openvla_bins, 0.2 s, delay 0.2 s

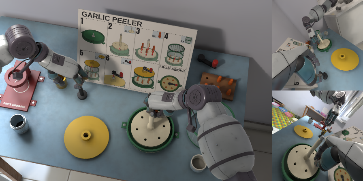R 75 83 1416, -9 39 92, -93 -37 7, 0, tips 22 49 152, 30 63 153, 5 71 154. L -234 -27 1373, 1 42 91, -100 -7 4, 32, tips 22 -32 153, 30 -84 154, 6 -85 154. Camera 1387, 0 -42 -91

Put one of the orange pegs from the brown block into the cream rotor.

128 130 133 128 128 128 0 128 128 128 128 128 128 128 128 128 128 128 128 128 128 128 69 128 128 128 128 128 128 128 128 128
